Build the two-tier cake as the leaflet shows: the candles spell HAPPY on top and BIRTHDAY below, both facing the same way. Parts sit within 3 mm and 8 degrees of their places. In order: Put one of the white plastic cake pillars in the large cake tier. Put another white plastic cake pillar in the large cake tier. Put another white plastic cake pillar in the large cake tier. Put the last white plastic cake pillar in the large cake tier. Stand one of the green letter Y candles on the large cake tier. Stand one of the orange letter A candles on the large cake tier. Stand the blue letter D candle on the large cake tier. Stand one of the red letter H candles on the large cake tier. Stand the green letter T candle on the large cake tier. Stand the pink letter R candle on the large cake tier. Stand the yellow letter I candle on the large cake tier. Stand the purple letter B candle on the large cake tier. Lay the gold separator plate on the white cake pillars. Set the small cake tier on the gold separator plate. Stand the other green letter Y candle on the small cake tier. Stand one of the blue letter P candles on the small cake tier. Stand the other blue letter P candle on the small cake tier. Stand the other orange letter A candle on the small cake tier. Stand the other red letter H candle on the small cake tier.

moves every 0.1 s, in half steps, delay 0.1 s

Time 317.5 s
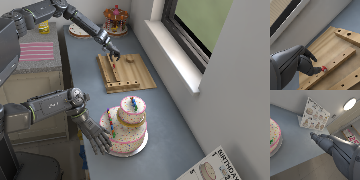C543 R483702389500600500584500446026t558574572i527609592m505616597r483609593l462593580e418631345 L494739578500600500404500472010t513477605i513444605m505463562r492466555l482467550e409654571

L496504501
hold
hold
hold
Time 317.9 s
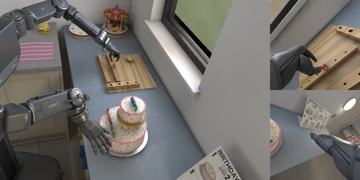C543 R483702389500600500584500446026t558574572i527609592m505616597r483609593l462593580e418631345 L494740579500600500404500472010t513477605i513444605m505463562r492466555l482467550e409654571

hold
hold
L499496494
L498496492
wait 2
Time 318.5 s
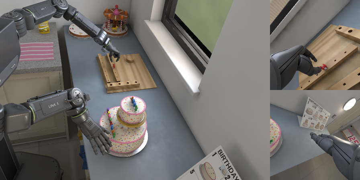C543 R483702389500600500584500446026t558574572i527609592m505616597r483609593l462593580e418631345 L494740578500600500404500472010t513477605i513444605m505463562r492466555l482467550e409654571

hold
L496516499500498500500t500498500i500501500
L495534497500496500500t500496499i500503499
L497550497t500493498i501506498m500500498r500500498l501500498
L498556498t500496500i501505500m500500501r500500501l501500500
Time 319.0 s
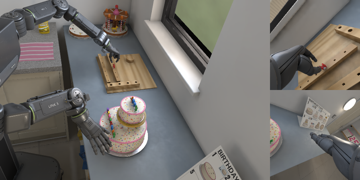C543 R482702389500600500584500446026t558574572i527609592m505616597r483609593l462593580e418631345 L494743578500600500404500471007t513475604i513446605m505463562r492466555l482467550e411655570

L498544498i500502501m500500501r500500501
L498526498t500499501i500501501m500500501l500500501
L496510499t500497500i500504500
Lt500496500i501505500
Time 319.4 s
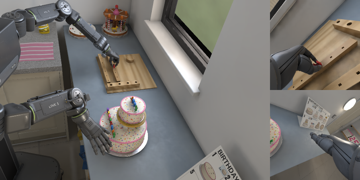C543 R483702389500600500584500446026t558574572i527609592m505616597r483609593l462593580e418631345 L494750578500600500404500470002t513471604i513449605m505463563r492466556l482467550e414658568

Lt500496500
Lt500499499i500502499
Lt500495498i500506498m500500498r500500498l500500499
Lm500500497l500500498
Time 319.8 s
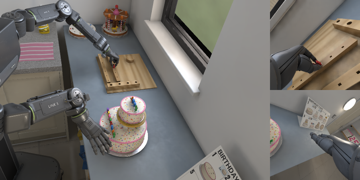C543 R482702389500600500584500446026t558574572i527609592m505616597r483609593l462593580e418631345 L494750578500600500404500471000t513470604i514452606m505463562r492466556l482467550e414658568

Lt500493498i501506498r500500497
L497498497m500500497l501500498
Lm500500497r500500498l501500498
Lr500500498
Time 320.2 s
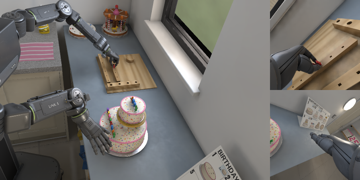C543 R483702389500600500584500446026t558574572i527609592m505616597r483609593l462593580e418631345 L494750578500600500404500471000t513469604i513452605m505463559r492466553l482467548e414658568

hold
Lt501495499m500500498r500499498l500499499
hold
hold
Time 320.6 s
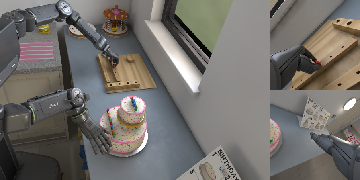C543 R483702389500600500584500446026t558574572i527609592m505616597r483609593l462593580e418631345 L494750578500600500404500471000t513469604i513452605m505463556r492466550l482466546e414658568

L498480498
L497462497
L499436494
L499418486
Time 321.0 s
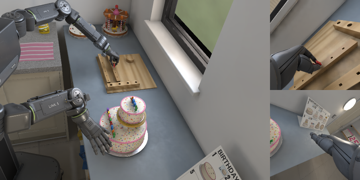C543 R483702389500600500584500446026t558574572i527609592m505616597r483609593l462593580e418631345 L494746578500600500404500471000t513469604i513452605m505463556r492465550l482466546e412656569

L505408458
L511408428500500498500
L519420398
L521434381
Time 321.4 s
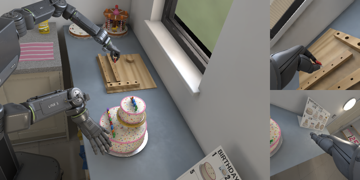C543 R482702389500600500584500446026t558574572i527609592m505616597r483609593l462593580e418631345 L496732569500600500404500470000t513469604i513452605m505463556r492465550l482466546e407653572

L525446370
L525450368
L525450368502500498500
L524450366e561486468
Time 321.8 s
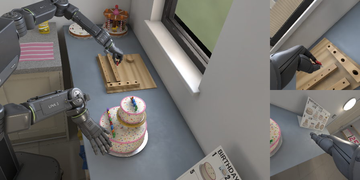C543 R483702389500600500584500446026t558574572i527609592m505616597r483609593l462593580e418631345 L500723547501600500405501470000t513469604i513452605m505463556r492465550l482466546e413651569

L524450366e565482461
L524452366500502498500e570480454
L524452366e573478448
L524452366
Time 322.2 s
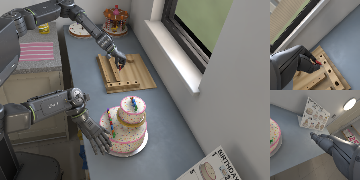C543 R483702389500600500584500446026t558574572i527609592m505616597r483609593l462593580e418631345 L505715526502600501404502471000t513469604i513452605m505463556r492465550l482466546e423648562

L522452366500502500500
L522450366
L522452366
L524450366500502498500e571474411
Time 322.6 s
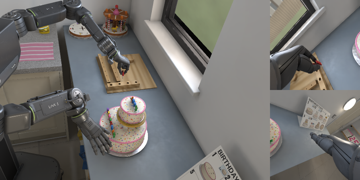C543 R483702389500600500584500446026t558574572i527609592m505616597r483609593l462593580e418631345 L509708504502600501404502471000t513469604i513452605m505463556r492465550l482466546e435645551

L524452366
L524450366
L522452366e556462390
L523452368t502494498l500500499e548450381
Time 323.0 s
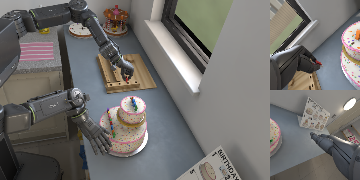C543 R483702389500600500584500446026t558574572i527609592m505616597r483609593l462593580e418631345 L514700482502600501404502472000t513469604i513452605m505463556r492465550l482466546e446641536

L524452372e540448375
L521456379502502498500e532466381
L516474402e522484403
L511494430e515502429
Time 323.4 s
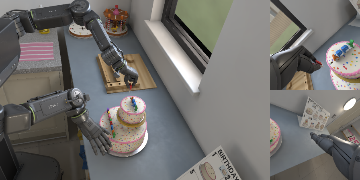C543 R483702388500600500584500446026t558574572i527609592m505616597r483609593l462593580e418631345 L518693461503600502404503473000t514469604i513452605m505463556r492465550l482466545e451633517

L504508462
L501512484498500498500
Lt500494498
hold
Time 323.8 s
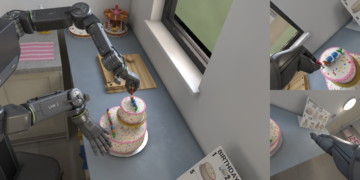C543 R483702389500600500584500446026t558574572i527609592m505616597r483609593l462593580e418630345 L519695456503600501404503473000t514469604i513452605m505463556r492465550l482466545e452634512

hold
hold
hold
hold
L497500505
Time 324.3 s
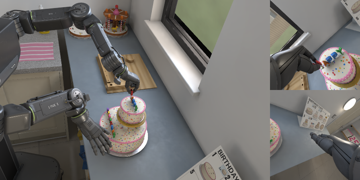C543 R482702389500600500584500446026t558574572i527609592m505616597r483609593l462593580e418630345 L518695456503600501404503473000t513469604i513452605m505463556r492465550l482466545e452635512

L497500507
hold
hold
hold
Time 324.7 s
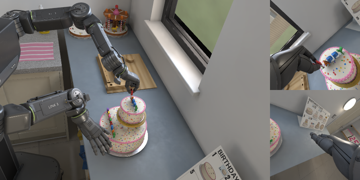C543 R482702389500600500584500446026t558574572i527609592m505616597r483609593l462593580e418630345 L519695457503600501404503473000t513469604i513452605m505463556r492465550l482466545e452635512

L498504502502500502500
L499508504
L499514504
L497516503500500502500
L497512503
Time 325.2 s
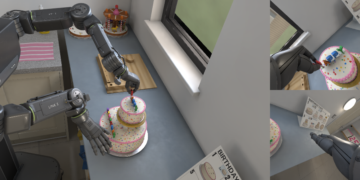C543 R483702389500600500584500446026t558574572i527609592m505616597r483609593l462593580e418630345 L519697457502600502404503473000t513469604i513452605m505463556r492465550l482466545e452636512

hold
hold
hold
L498504500
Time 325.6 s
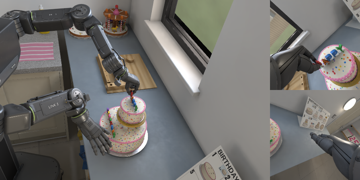C543 R482702389500600500584500446026t558574572i527609592m505616597r483609593l462593580e418630345 L519698457502600502404502473000t513469604i513452605m505463556r492465550l482466545e453636512

L498512500
L498518500
L498520500t500496499i501504499
L498516502t500499500i500501500
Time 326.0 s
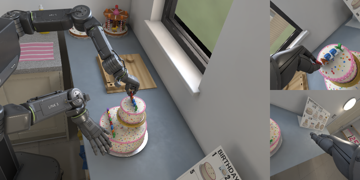C543 R483702389500600500584500446026t558574572i527609592m505616597r483609593l462593580e418630345 L519701457502600502404502473000t513469604i513452605m505463556r492465550l482466545e453638512

L497512503t500501500i500499500
Lt500501500i500499500
Lt500502500i500498500
Lt500503500i499497500
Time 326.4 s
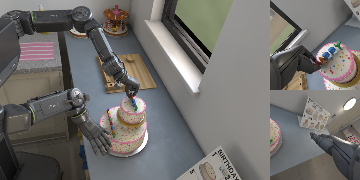C543 R482702389500600500584500446026t558574572i527609592m505616597r483609593l462593580e418630345 L519702457502600502404502473001t513471604i514451606m505463556r492465550l482466545e453639512

Lt500506500i499494500m500500501r500500501l500500501
Lm500500502r500500502l500501503
hold
Lm500500502l500501503
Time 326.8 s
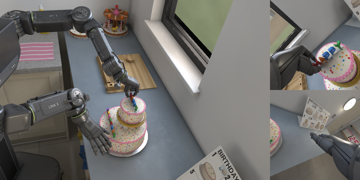C543 R483702389500600500584500446026t558574572i527609592m505616597r483609593l462593580e418630345 L519702457502600502404502473009t513476604i513445606m505463557r492465552l482467547e453639512

Lm500500502r500500502
hold
Lm500500502l501500501
L498490500r500500502l501500501
L498476500m500500502
L495452503t500505500i500495500
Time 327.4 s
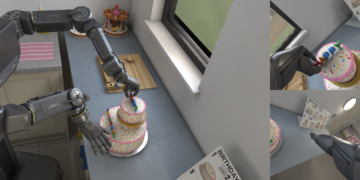C543 R483702389500600500584500446026t558574572i527609592m505616597r483609593l462593580e418630345 L519702457502600502404502473010t513476604i513444606m506463560r492465554l482467549e453638512

L488426509t500511500i500490500m500500502r500501501e489448506
L474414520t500516500i500485500e480432523
R496498501 L453412539t500517500i500483500e470418541
L430432556e461424564
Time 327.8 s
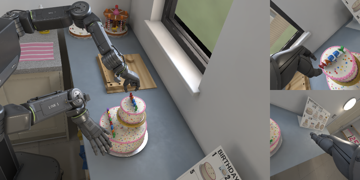C543 R483702389500600500584500446026t558574572i527609592m505616597r483609593l462593580e418631345 L517690459502600502404503473027t513488605i513433606m506463562r492466555l482467550e450628516

L416460573e456442581
L409488579e455466587
L410504577
L422510566
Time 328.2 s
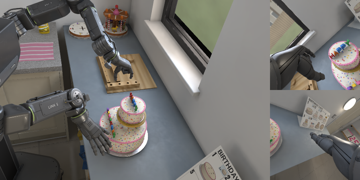C543 R482702389500600500584500446026t558574572i527609592m505616597r483609593l462593580e418631345 L504684470503600502404503473041t513497605i513424606m506463562r492466555l482467550e443620530

L439510550
L458508532
hold
L489502506
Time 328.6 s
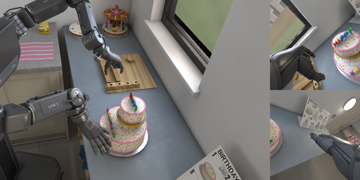C543 R482702389500600500584500446026t558574572i527609592m505616597r483609593l462593580e418631345 L495686478502600502404503473042t513498605i513424606m506463562r492466555l482467550e439621538

hold
hold
hold
hold
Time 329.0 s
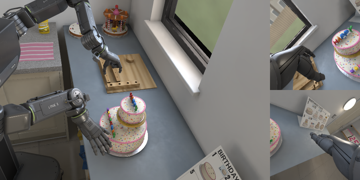C543 R482702389500600500584500446026t558574572i527609592m505616597r483609593l462593580e418631345 L494686479502600502404502473042t513498605i513424606m506463562r492466555l482467550e438621538

hold
hold
hold
hold
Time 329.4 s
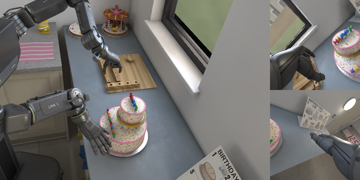C543 R482702389500600500584500446026t558574572i527609592m505616597r483609593l462593580e418631345 L494686479502600502404502473042t513498605i513424606m506463562r492466555l482467550e438621538

hold
hold
hold
hold
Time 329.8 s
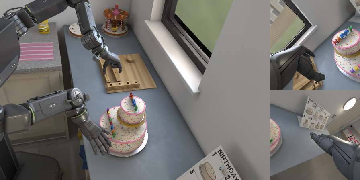C543 R482702389500600500584500446026t558574572i527609592m505616597r483609593l462593580e418631345 L494686479502600502404502473042t513498605i513424606m506463562r492466555l482467550e438621538

done
